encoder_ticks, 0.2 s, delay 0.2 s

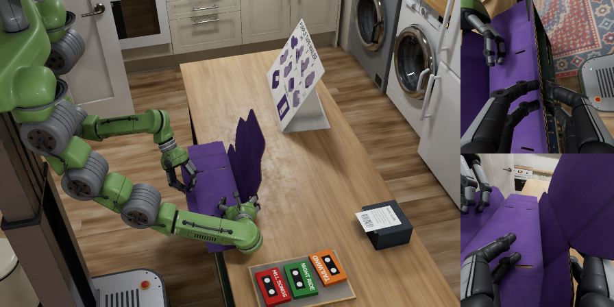R joints 17 17 22 37 106 -119 13, 543 -84 905, 7 92 -38, 99 -1 15, 70, tips 18 -42 147, 18 44 147, -18 41 147, -18 -37 145. L joints -21 -43 55 91 46 -91 35, 394 8 912, 29 -46 -84, -91 13 -38, 0, tips 19 9 144, 18 -3 142, -18 -1 141, -18 12 144. Torso joints 785. Base. Camera 366 -1218 2112, 11 75 -66, 98 -19 -5
2241,2236,2296,2474,3259,696,2196,70,18,-42,147,18,44,147,-18,41,147,-18,-37,145,1806,1557,2671,3081,2567,1013,2446,0,19,9,144,18,-3,142,-18,-1,141,-18,12,144,785,0,0,2048

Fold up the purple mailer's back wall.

2245,2197,2303,2514,3252,714,2142,74,18,-44,147,18,46,146,-18,43,147,-18,-49,147,1813,1562,2669,3074,2578,1010,2435,0,18,-15,128,18,29,117,-17,21,127,-18,-24,121,784,0,0,2048
